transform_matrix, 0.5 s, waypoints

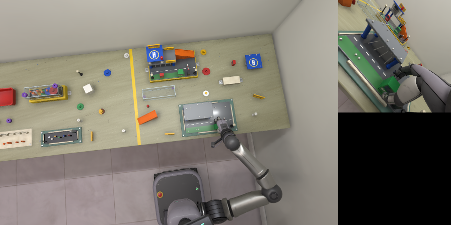R 493 -266 48, 2 2 -100, 100 1 2, 38, tips 13 14 104, 20 65 105, 5 65 105, -8 34 52. Base. Camera 405 18 1319, 16 -2 -99, -15 -99 0
matrix: -0.011 1.000 0.019 0.493 1.000 0.011 0.015 -0.266 0.015 0.019 -1.000 0.048; gripper: 0.038; thumb: 0.013 0.014 0.104; index: 0.020 0.065 0.105; middle: 0.005 0.065 0.105; ring: -0.008 0.034 0.052
base: 0.000 0.000 0.000

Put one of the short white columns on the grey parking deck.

matrix: 0.024 1.000 0.019 0.497 1.000 -0.024 0.016 -0.285 0.017 0.018 -1.000 0.088; gripper: 0.039; ring: -0.008 0.034 0.055
